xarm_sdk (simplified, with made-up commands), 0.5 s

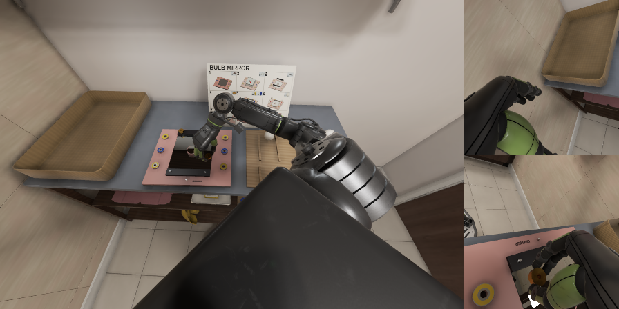R 400 -230 97, 0 0 -100, 8 100 0, 19, tips 15 30 124, 24 65 125, 6 65 125, -10 43 56, -22 42 51. L 442 273 450, 0 0 -100, -100 0 0, 96, tips 15 12 123, 21 -106 124, 4 -106 125, -13 -107 122, -28 -104 102. Base. Head -44 55. Camera 74 -50 619, 41 -40 -82, -69 -72 0
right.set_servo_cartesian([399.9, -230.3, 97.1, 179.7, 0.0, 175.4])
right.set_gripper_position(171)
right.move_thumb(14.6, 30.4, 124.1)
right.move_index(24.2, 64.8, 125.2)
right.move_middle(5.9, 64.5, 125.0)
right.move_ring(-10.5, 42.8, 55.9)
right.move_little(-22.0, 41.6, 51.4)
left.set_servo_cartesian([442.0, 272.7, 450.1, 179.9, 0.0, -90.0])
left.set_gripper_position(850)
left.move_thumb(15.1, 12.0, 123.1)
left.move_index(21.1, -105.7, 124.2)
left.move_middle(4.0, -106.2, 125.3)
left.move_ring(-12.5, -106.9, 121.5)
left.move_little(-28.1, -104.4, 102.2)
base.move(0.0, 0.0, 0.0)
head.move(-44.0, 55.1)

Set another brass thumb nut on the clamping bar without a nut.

right.set_servo_cartesian([455.4, -141.5, 90.1, 180.0, 0.7, 197.1])
right.set_gripper_position(40)
right.move_thumb(15.9, 43.1, 120.7)
right.move_index(22.6, 57.5, 123.3)
right.move_middle(5.7, 58.6, 122.6)
right.move_ring(-10.7, 43.2, 55.6)
right.move_little(-22.0, 41.6, 50.4)
left.set_servo_cartesian([441.8, 273.5, 450.0, 179.9, 0.0, -90.0])
head.move(-43.8, 55.0)
